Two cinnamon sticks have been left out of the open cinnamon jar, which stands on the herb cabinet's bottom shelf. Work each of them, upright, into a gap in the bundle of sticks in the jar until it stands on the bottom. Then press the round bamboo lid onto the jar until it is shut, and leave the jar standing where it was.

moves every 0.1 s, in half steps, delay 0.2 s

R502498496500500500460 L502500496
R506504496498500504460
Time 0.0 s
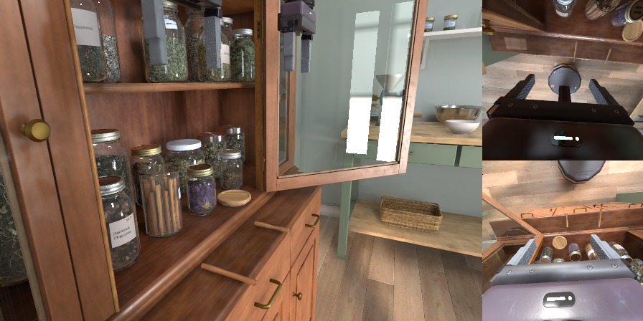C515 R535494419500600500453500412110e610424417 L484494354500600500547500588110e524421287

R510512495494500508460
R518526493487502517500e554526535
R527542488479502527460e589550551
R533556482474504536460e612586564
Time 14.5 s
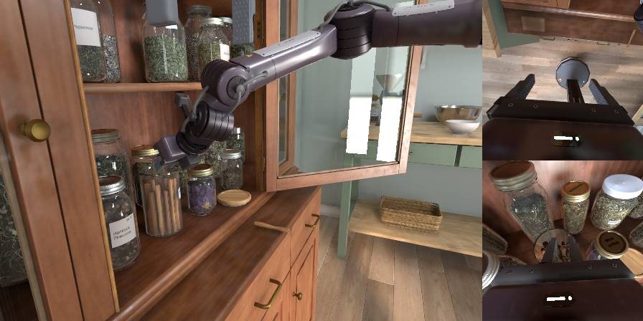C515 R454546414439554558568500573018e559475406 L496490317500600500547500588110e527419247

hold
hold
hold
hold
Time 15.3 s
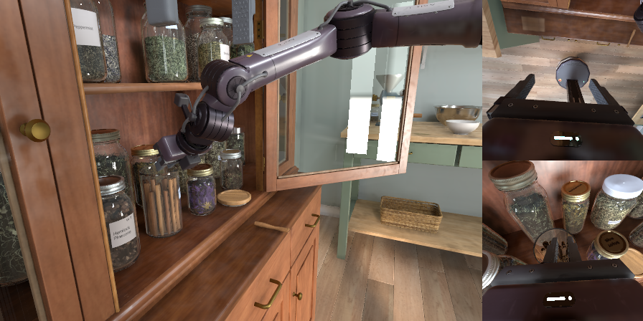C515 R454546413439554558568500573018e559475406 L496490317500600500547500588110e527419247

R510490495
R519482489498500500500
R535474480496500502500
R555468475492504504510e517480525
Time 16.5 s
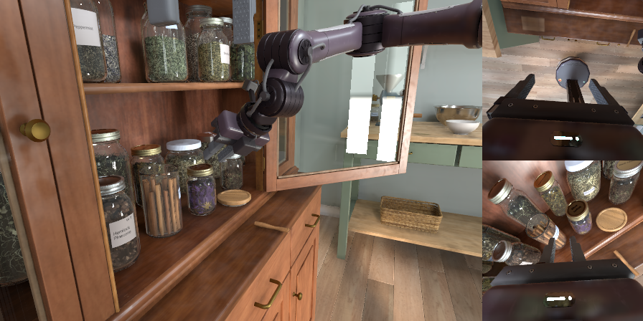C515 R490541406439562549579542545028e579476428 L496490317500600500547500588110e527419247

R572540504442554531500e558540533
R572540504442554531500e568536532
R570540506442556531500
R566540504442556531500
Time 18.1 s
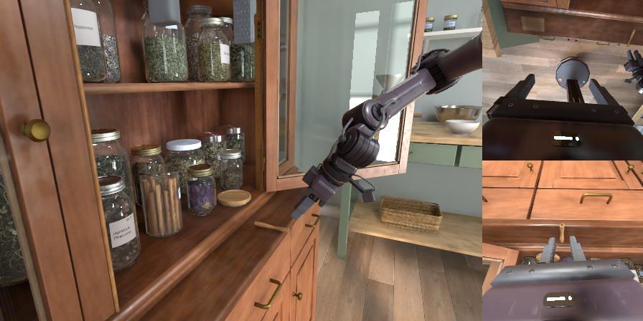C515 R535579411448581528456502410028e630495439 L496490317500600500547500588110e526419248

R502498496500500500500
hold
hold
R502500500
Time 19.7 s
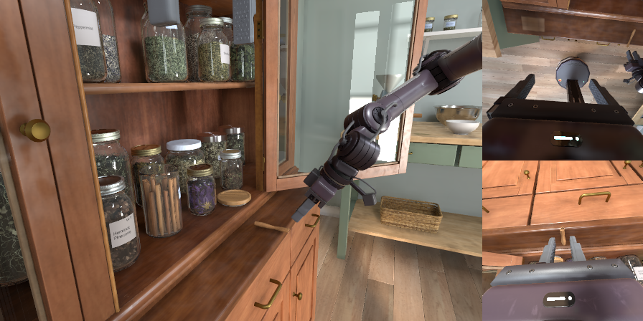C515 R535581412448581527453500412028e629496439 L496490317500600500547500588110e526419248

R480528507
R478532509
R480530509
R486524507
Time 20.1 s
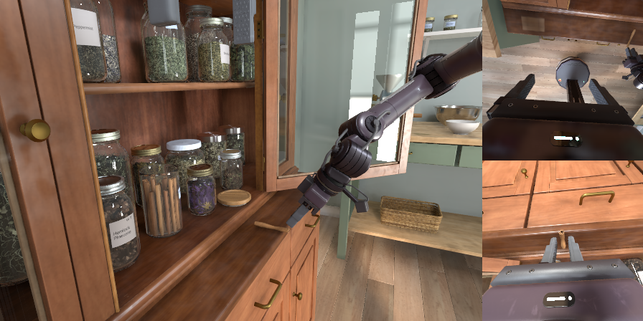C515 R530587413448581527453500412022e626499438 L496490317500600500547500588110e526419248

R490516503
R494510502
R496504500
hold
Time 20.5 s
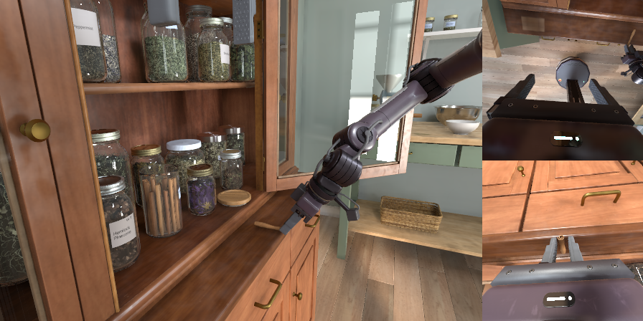C515 R528591415448581527453500412022e623501438 L496490317500600500547500588110e526419248

R500498500
R502498500500500502486
hold
R502500498
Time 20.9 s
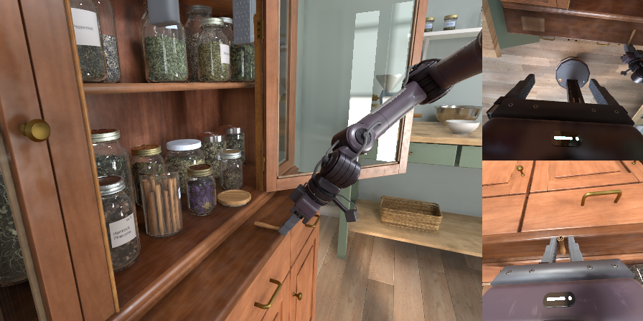C515 R527591415448581527453500412022e623501438 L496490317500600500547500588110e526419248

hold
hold
hold
hold
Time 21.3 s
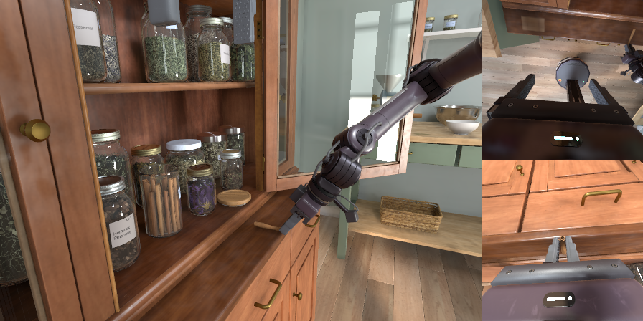C515 R527591415448581527453500411013e623501438 L496490317500600500547500588110e526419248

R500498498500500500495
hold
hold
R502498500
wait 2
R502488498502498500500e494492502
R504476496502496500500
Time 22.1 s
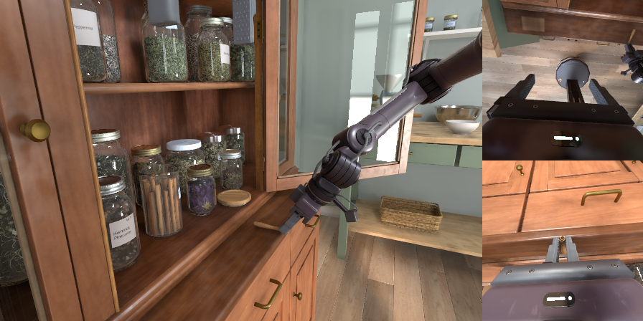C515 R527591415448581527453500411013e623501438 L496490317500600500547500588110e526419248

R500460494506490498500
R496446492512478495500
R486440493522460493500
R475442491532444490500
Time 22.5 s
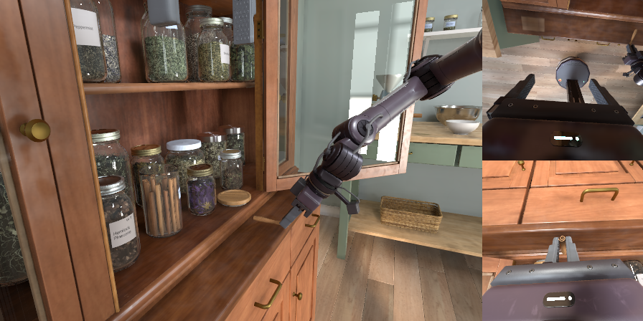C515 R527583414447580526462505408013e624497439 L496490317500600500547500588110e526419248

R467444488537434488500
R465446488541430486500e472474506
R465446488541428486500e470468506
R465448488541426488500
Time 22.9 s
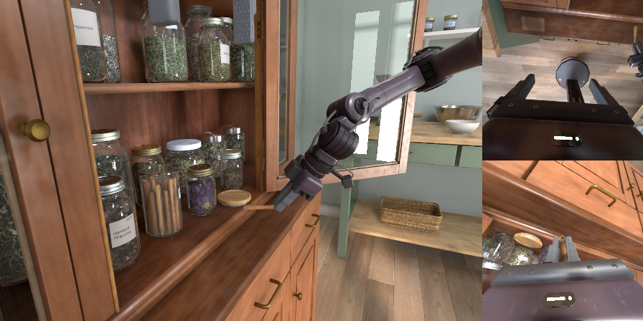C515 R520571412442579521509532406013e621492440 L496490317500600500547500588110e526419248

R465448488541426488500
R465448488541428486500
R463448488543428486500
R461448488545428487500
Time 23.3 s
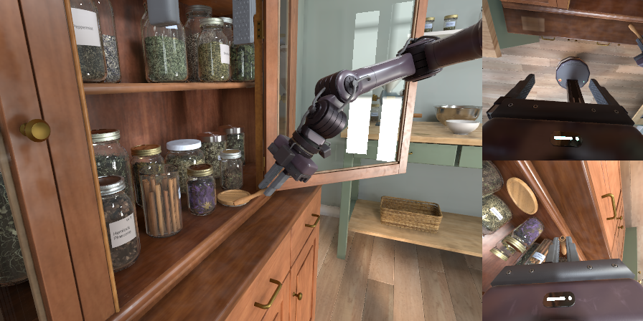C515 R512560410441580513559553440013e616486441 L496490317500600500547500588110e526419248

R459446488547430489500e452466495
R455444486550432491500e445460491
R453444487550432491500
R451444489552434491500
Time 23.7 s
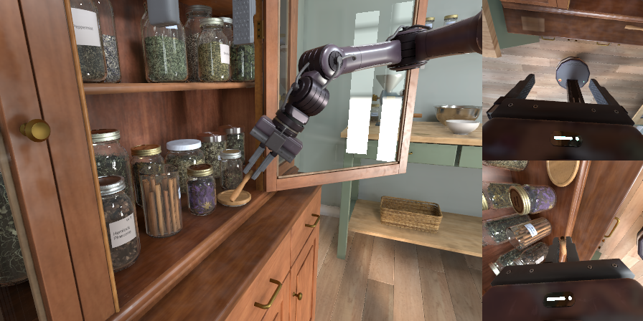C515 R503548408442581510581558500013e606479440 L496490317500600500547500588110e527419248

R451446491554436493500
R451446491556436495500
R450448495558442501500
R448448497563450509500e463462478
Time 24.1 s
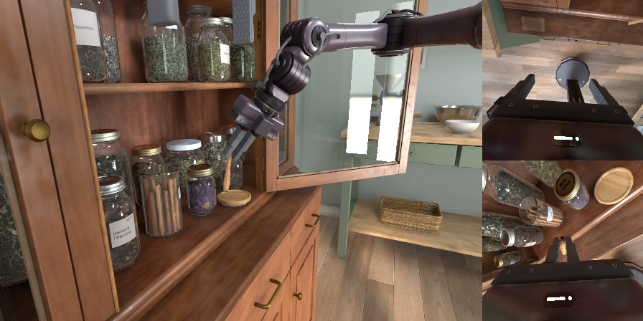C515 R492537406441580514569541559013e595471436 L496490317500600500547500588110e526419248

R450452497561456515500
R454456497557462517500
R468470498543474514500
R480480499527484509500
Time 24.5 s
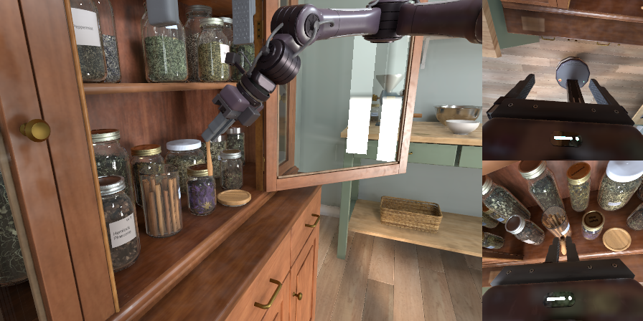C515 R480527405429565525541510591013e589464432 L496490317500600500547500588110e527419248

R492490498512492505500
R500496500
hold
hold
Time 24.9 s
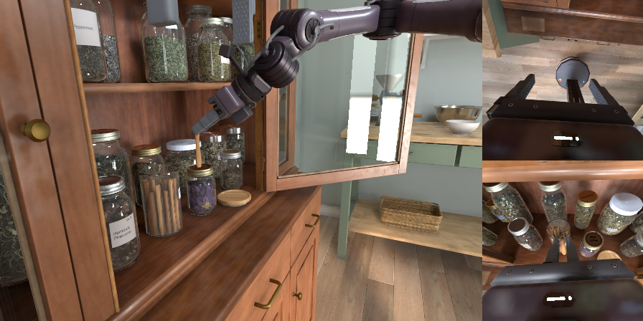C515 R477524405424559528534500594013e589463432 L496490317500600500547500588110e527419248

hold
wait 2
R490496501500502500500
R474494501500504502500
R454492505502508504500
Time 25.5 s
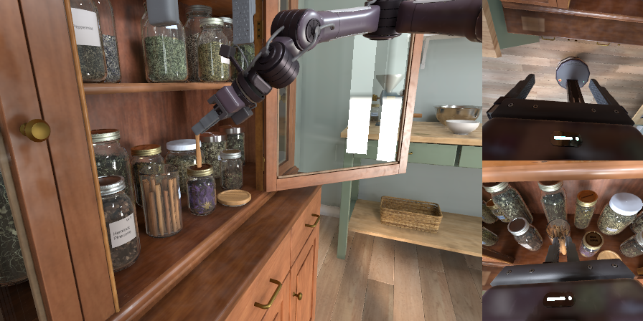C515 R476524405424559528534500594013e588463431 L496490317500600500547500588110e527419248

R436492506502508506500
R430494508502506504500
R432498510500502504500
R446504507500500504500
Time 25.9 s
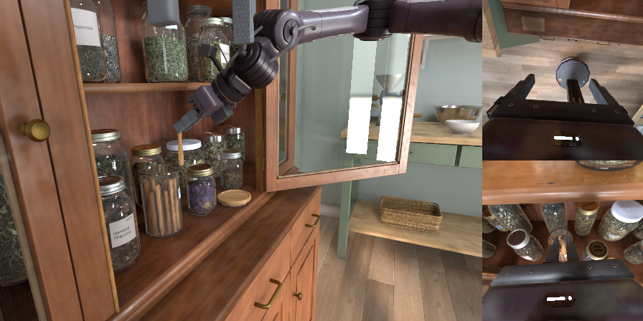C515 R463523407424557533539500592013e578464426 L495490317500600500547500588110e527419248

R464512506
R482520503e477508483
R492526502
R498532500
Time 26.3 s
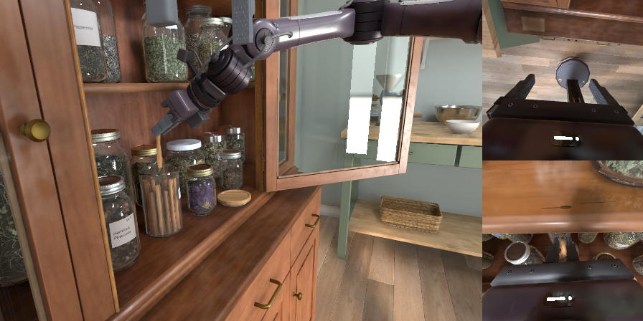C515 R454526408424556533539500592013e573467421 L496490317500600500547500588110e527419247

R502538500
R504536500
R504536500
R502536500500500498500
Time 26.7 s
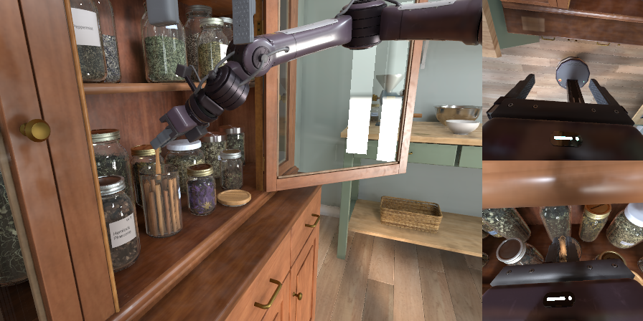C515 R453534409423555533539500592013e571470421 L496490317500600500547500588110e527419247

R500534500
R500530500498500496500
R502530500498500496500
R502526500
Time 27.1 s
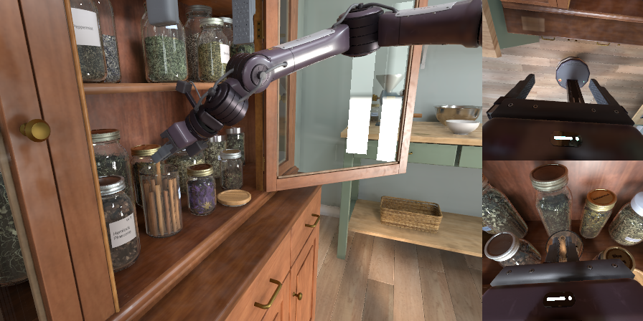C515 R453542409424557532539500592013e570474419 L496490317500600500547500588110e527419247

R502524500
R502516500
R502508500
hold
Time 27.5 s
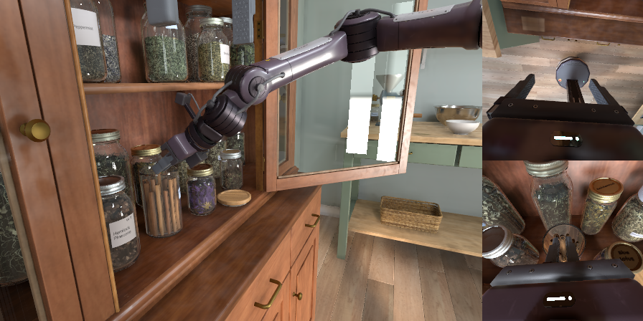C515 R453547409425558532539500592013e569476419 L496490317500600500547500588110e527419247

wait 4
R504496502
hold
R504498502
hold
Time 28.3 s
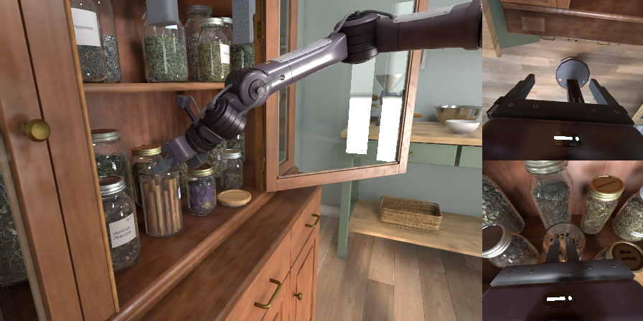C515 R453548409425558532539500592013e569476419 L496490317500600500547500588110e527419247

hold
R502498500500500498510
R502498500500500498505
hold
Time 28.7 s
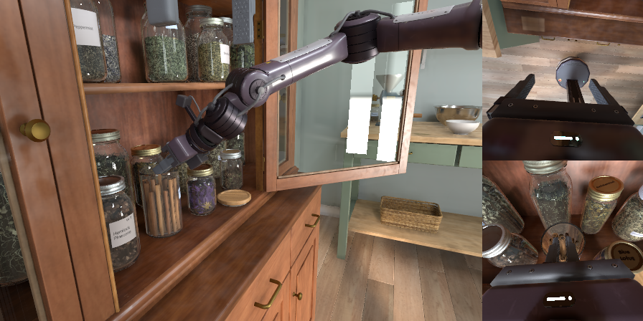C515 R453548409425558532539500592013e569476419 L496490317500600500547500588110e527419247

hold
hold
hold
hold
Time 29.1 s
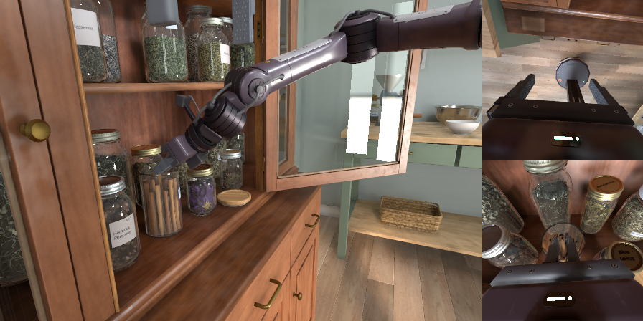C515 R453548409425558532539500592018e569476419 L496490317500600500547500588110e527419247

hold
hold
hold
hold
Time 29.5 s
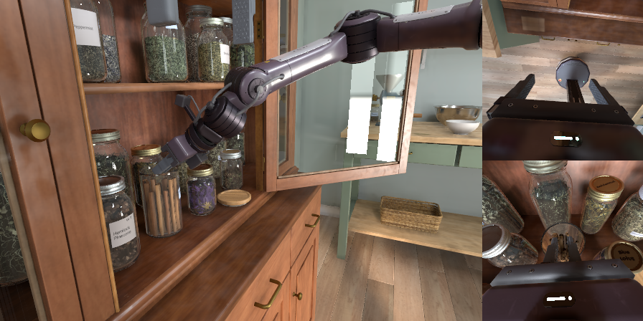C515 R453548409425558532539500592018e569476419 L496490317500600500547500588110e527419247

hold
hold
hold
hold
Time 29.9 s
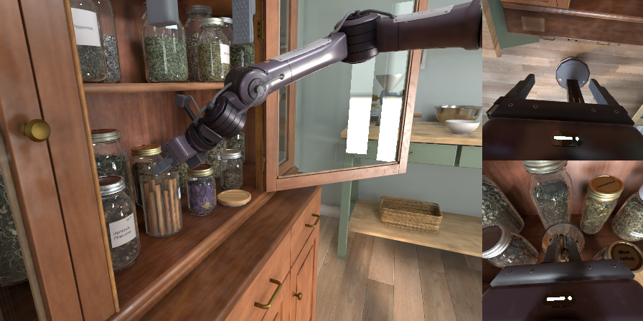C515 R453548409425558532539500592018e569476419 L496490317500600500547500588110e527419247

hold
hold
hold
R512490495
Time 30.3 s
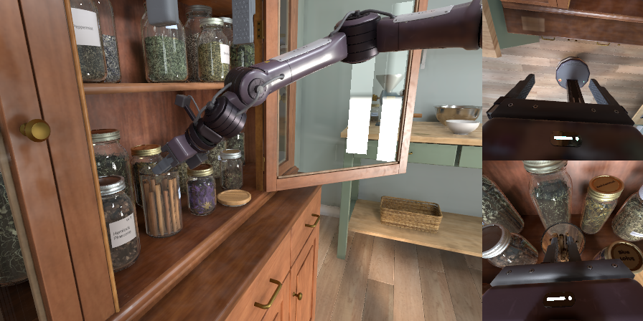C515 R453548409425558532539500592018e569476419 L496490317500600500547500588110e527419247

R522482493500500502540
R540472494500500502540
R560466497500500500540
R579474508500500500540e548476539
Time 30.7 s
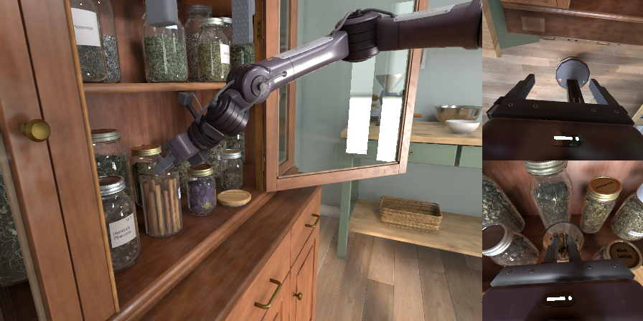C515 R456545408425558532539500592018e572474422 L495490317500600500547500588110e527419247

R591488523500500500540
R592506541500500502540
R587522555500500504540
R576540570502500506540
